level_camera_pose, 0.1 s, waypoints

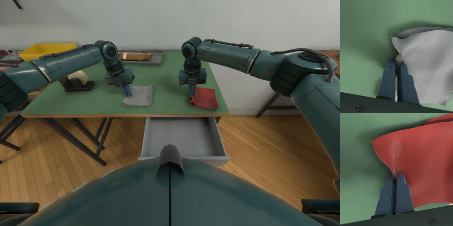R 109 389 447, 14 99 -3, 98 -14 -12, 4. L -203 398 459, 14 99 0, 99 -14 -6, 5. Base. Head 0 50. Camera 1232, 0 77 64, 100 0 0
R527597362514599497598486488004 L449600365514599500599486494005 B500500500 E500500

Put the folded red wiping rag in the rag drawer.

R531590361514599497598486488005 L449601365513599500599487494007 E501500
